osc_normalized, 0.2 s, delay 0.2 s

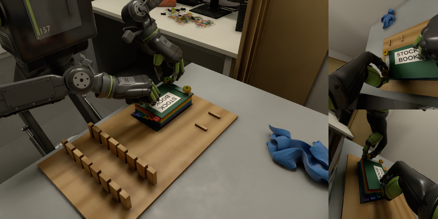R 461 36 861, 22 38 -90, 45 78 44, 0, tips 21 44 80, 17 51 125, 6 44 74, -10 40 67, -23 39 60. L 427 155 874, 0 0 -100, -91 -41 0, 17, tips 16 -26 124, 24 -58 126, 6 -59 125, -10 -40 64, -21 -39 58. Base. Camera 870 -370 1314, -51 58 -64, 75 66 -1

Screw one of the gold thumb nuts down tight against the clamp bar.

[0.000, 0.000, 0.000, 0.000, 0.000, 0.000, 1.00, 0.000, 0.000, 0.000, 0.000, 0.000, 0.000, 0.000, 0.000, 0.000, 0.000, 0.000, 0.000, 0.000, 0.000, 0.000, -0.001, 0.003, 0.006, 0.000, -0.001, -0.452, 0.97, -0.001, -0.016, -0.007, 0.000, 0.008, -0.006, 0.000, 0.007, -0.004, 0.000, 0.000, -0.009, -0.001, 0.000, -0.006, 0.000, 0.000, 0.000]
